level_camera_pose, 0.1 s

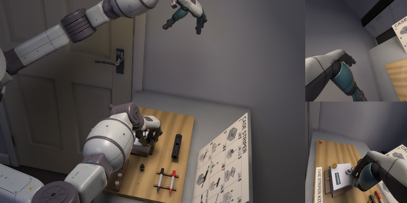R 45 1061 1054, 3 100 2, 81 -4 59, 8, tips 21 43 153, 34 72 155, 9 72 154. L 166 680 1332, -21 93 30, -97 -16 -21, 119, tips 21 14 152, 30 -130 154, 6 -130 154. Base. Camera 1157, 4 63 78, 100 -6 0
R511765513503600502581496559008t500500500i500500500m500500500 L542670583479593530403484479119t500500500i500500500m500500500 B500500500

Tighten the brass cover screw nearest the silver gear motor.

R511765514504600501594496534000t501508497i499496498m500497499
